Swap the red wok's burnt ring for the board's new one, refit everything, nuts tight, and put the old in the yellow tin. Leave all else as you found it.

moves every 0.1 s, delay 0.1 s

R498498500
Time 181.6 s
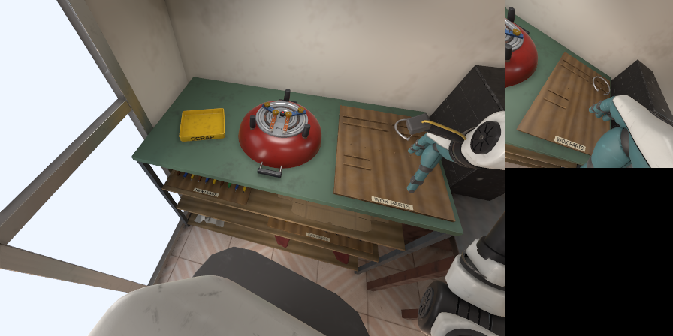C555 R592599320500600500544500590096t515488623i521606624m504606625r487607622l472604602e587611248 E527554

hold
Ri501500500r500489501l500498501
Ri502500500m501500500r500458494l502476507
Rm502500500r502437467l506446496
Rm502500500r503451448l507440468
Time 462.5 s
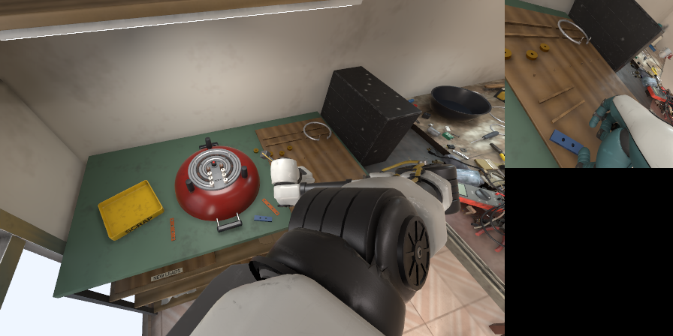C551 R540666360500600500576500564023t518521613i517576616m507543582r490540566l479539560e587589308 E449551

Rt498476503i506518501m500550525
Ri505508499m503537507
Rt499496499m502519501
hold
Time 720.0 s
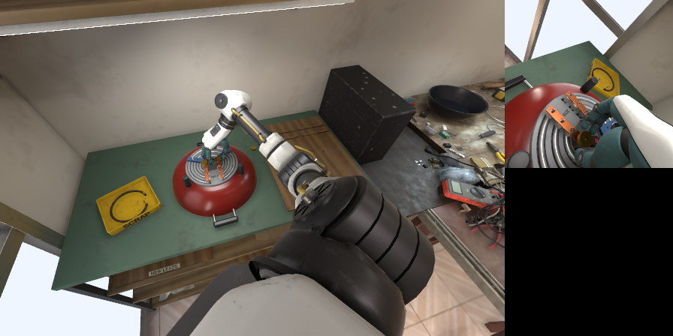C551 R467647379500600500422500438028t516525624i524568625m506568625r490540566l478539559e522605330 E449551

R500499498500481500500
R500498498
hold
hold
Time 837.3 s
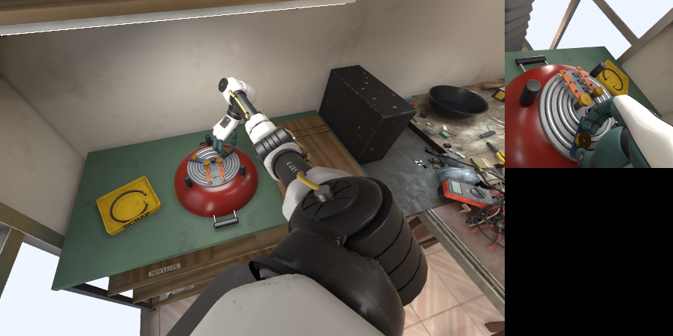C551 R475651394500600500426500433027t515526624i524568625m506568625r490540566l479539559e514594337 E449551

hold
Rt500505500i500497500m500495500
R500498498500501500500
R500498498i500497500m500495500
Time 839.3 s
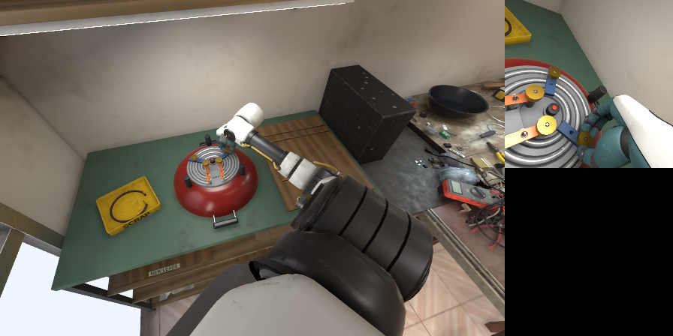C551 R475651394500600500433501574016t514530624i523563625m506561625r490541558l479541552e543616316 E449551

R499498498500556499500r499501499l500501499
R499498499500557499500
R499498498500558499500
R499498499500558499500t501512496r500501499
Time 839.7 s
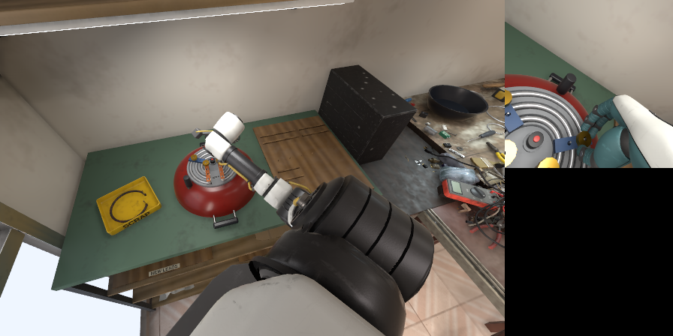C551 R475651394500600499504501600016t515530624i523563625m506561625r490542557l478542551e522623310 E449551

R499498499500558499500
R499498499500557499500
R499497499500557499500
R499497499500556499500
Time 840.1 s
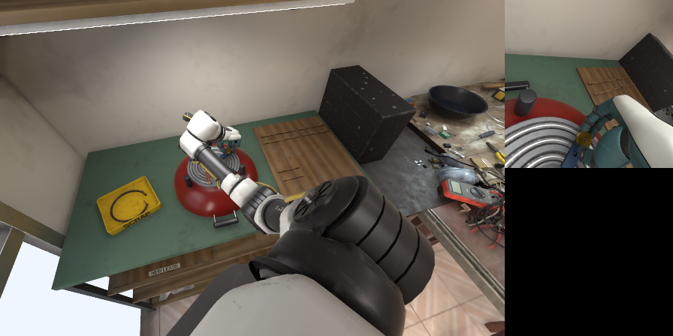C551 R475651395499600499574502567016t513530624i523562625m506561625r490543556l478542551e500616314 E449551

R500497498500554499500
R500497498500547499500t504513497i500495499
R500497498500538499500
R500497498499522499500
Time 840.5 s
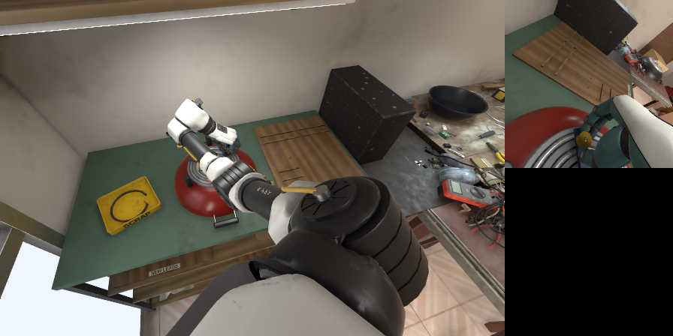C551 R475651394499600500600501503016t513530624i524562625m506561625r490543556l478542551e487600323 E449551

R500497498499509500500
hold
hold
hold
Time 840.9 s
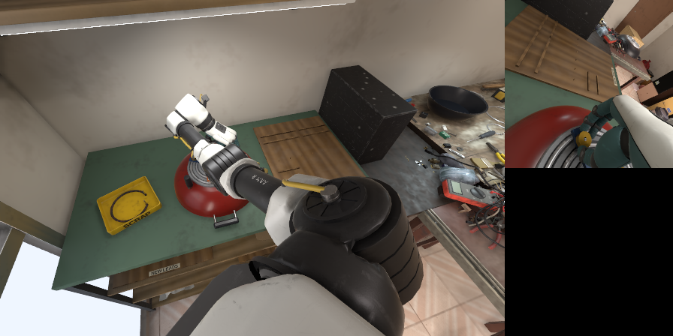C551 R475651394499600499600501490016t514530624i524562625m506561625r490543556l478542551e486597325 E449551

hold
hold
hold
R500497499501496500500t503510498i499496499m500494498
R500496499501490500500t501503499i500499499m500498499
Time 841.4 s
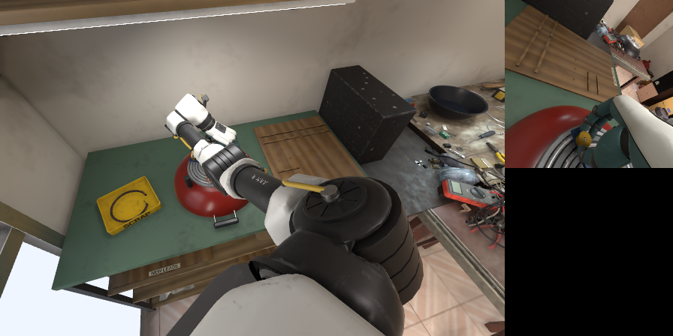C551 R475651394499600499600501491016t514530624i524562625m506561625r490543556l478542551e486597324 E449551

R500495499500477500500t500499500i500501500m500501500
R500495499500466500500t499497500i500503500m500503500
R500496499500457500500t499495500i500504500m500504500
R500496498500450500500t500496500
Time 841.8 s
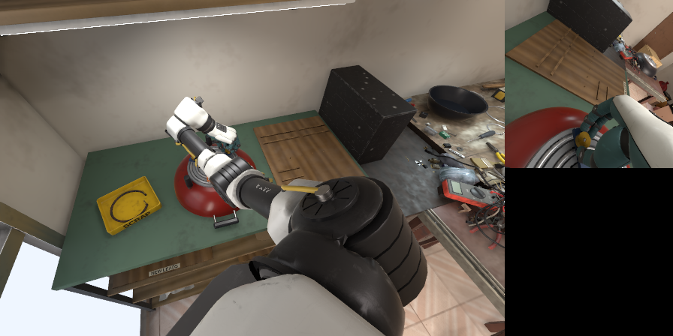C551 R475650394499600499597501526022t514528624i524565625m506564626r490543556l478542551e494610317 E449551

R501496498500445500500t500499500m500502500
R501496498501442500500i500501500m500503500r500500503l500499503
R501497499501442500500t501500500r500499504
R500497499500442500500r500497504l501498506
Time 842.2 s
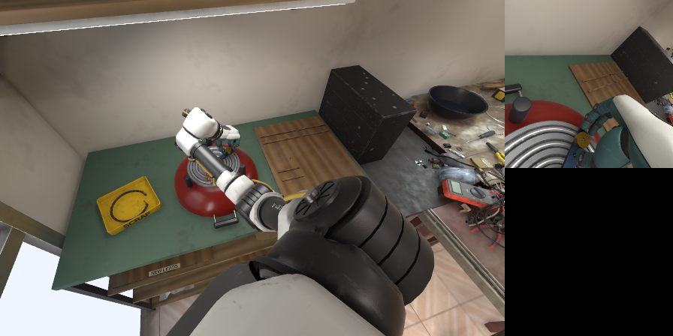C551 R475649394500600499551501586027t514525624i524568625m506567626r490542558l478541553e513621310 E449551

R500498499500442500500r500498505
R499498498500442500500r500499505l500500503
R499498498500442501500r500501503l500500502
R499498499499444501500r500500502
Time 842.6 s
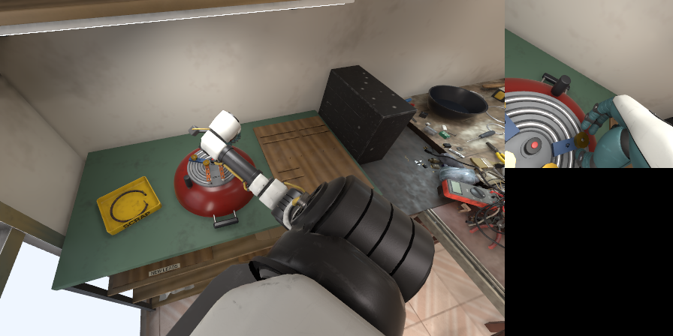C551 R475649394502600500473501596028t515525624i524568625m506568626r490540564l478540558e536619314 E449551

R500498499499445501500r500500502
R500498499499450501500l501500501
R500499500500454501500
R500500500499456501500
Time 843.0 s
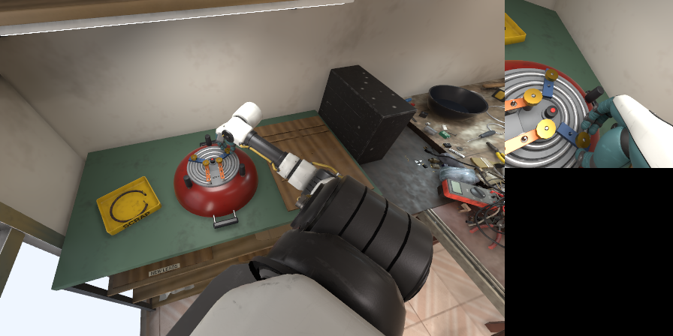C551 R474649394501600500415501553028t515525624i524568625m506568626r490540566l479539559e547609323 E449551

R500500500499456500500
R500499500499455500500
R500499500500454500500
R499500500500453501500
